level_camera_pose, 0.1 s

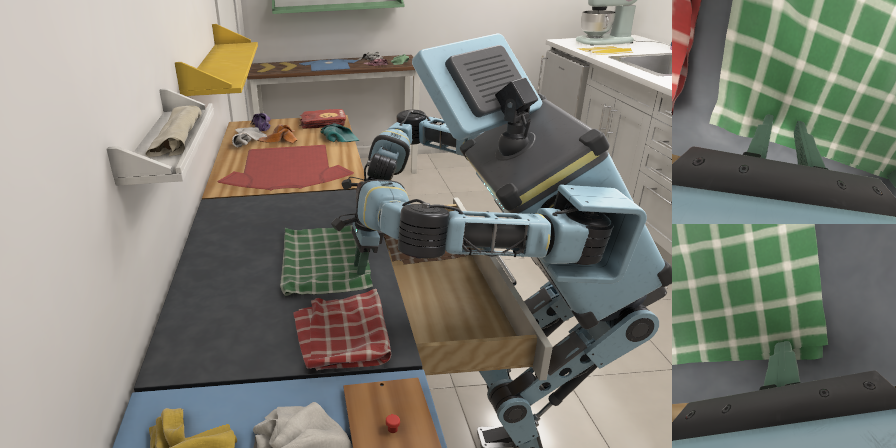R 44 784 1445, -31 95 -3, -17 -2 99, 0. L 32 785 1247, -17 99 -2, -17 -1 99, 30. Base. Camera 1600, -2 46 89, 100 4 0
R511696611469595497483498599000 L508696562483599498483499599030 B500500500

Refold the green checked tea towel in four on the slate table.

R511697612469595497483497598000 L508697562483599498482499598030
